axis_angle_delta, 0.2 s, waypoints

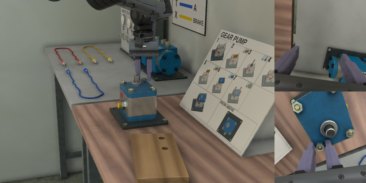R 375 6 125, 1 0 -100, -96 28 -1, 25. L 479 283 215, 0 0 -100, 0 100 0, 94. Base. Camera -37 -1259 500, 28 91 -31, 96 -29 0

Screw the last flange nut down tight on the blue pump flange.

right position: 0.0 -0.1 -0.1; rotation: 0.00 0.00 1.00 51.0
left position: 0.0 0.0 0.0
base: 0.0 0.0 0.0
